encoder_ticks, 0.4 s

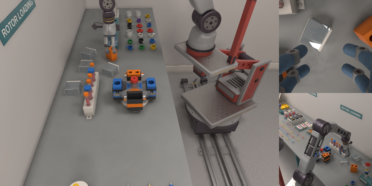R joints 16 27 105 1 47 102, 808 -145 156, 0 1 -100, -47 -88 -1, 55, tips 18 -35 147, 18 35 146, -18 35 147, -18 -35 147. Torso joints 376. Base. Camera 1157 858 785, -34 -65 -68, -89 46 0
2229,2360,3247,2054,2585,3205,55,18,-35,147,18,35,146,-18,35,147,-18,-35,147,376,0,0,2048

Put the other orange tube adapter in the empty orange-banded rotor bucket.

2343,2370,3236,2044,2582,3517,55,18,-35,147,18,35,146,-18,35,147,-18,-35,147,376,0,0,2048
